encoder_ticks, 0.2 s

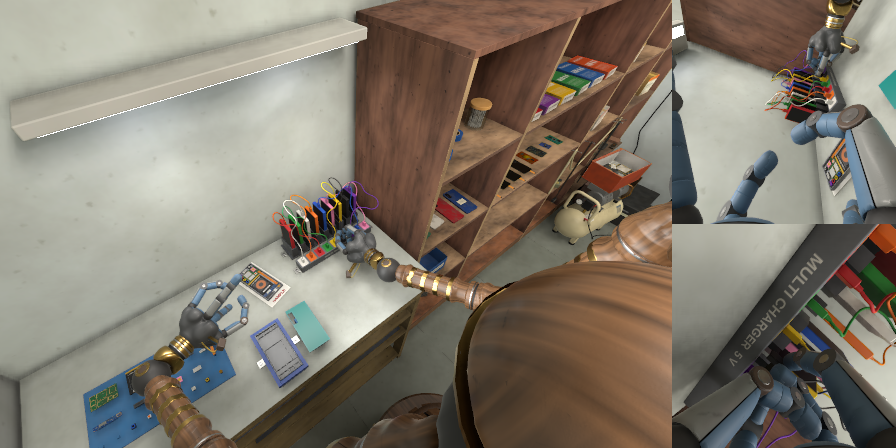R joints 10 6 -31 68 -93 -21 106, 799 -116 66, 97 -4 -24, 24 -8 97, 0, tips 0 33 117, 9 3 176, 0 -8 151, -10 3 177. L joints 64 36 -66 52 124 -83 -43, 705 341 217, 37 -93 -4, -85 -32 -42, 30, tips 0 25 163, 146 0 158, 0 -25 162, -144 0 160. Torso joints 643. Base. Camera 138 368 1020, 55 -38 -74, -59 -81 -3
2160,2112,1701,2821,995,1804,3251,0,0,33,117,9,3,176,0,-8,151,-10,3,177,2782,2461,1300,2641,3459,1100,1562,30,0,25,163,146,0,158,0,-25,162,-144,0,160,643,0,0,2048

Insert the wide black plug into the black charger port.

2159,2116,1697,2805,972,1801,3281,0,0,35,122,-9,1,164,0,-21,139,11,1,163,2780,2461,1301,2639,3460,1100,1561,29,0,25,163,146,0,157,1,-25,162,-147,0,156,642,0,0,2048
